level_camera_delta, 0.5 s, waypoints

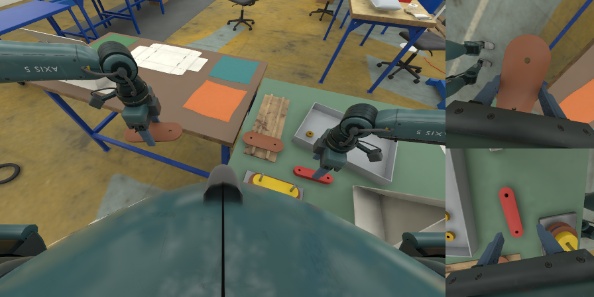R 308 486 270, 1 100 0, -32 0 -95, 65. L -207 386 331, 0 100 0, -4 0 100, 71. Base. Head 0 55. Camera 1419, 0 82 57, 100 0 0

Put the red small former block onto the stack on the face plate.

R524532506500499500500 L500500500500500500490 B500500500 E500500
